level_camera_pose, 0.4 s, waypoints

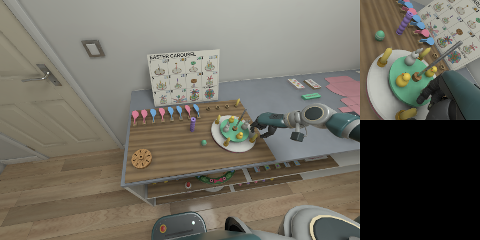R 357 522 333, 1 100 0, -72 0 69, 14, tips 15 26 124, 15 68 125, 6 43 72, -10 40 63, -22 39 58. Base. Camera 620, 0 78 62, 100 0 0
R589630333501600500428500569014t500500500i500500500m500500500r500500500l500500500 B500500500

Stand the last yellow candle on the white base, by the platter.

R589616349501600500431500572014m500500502r500500503l501500501
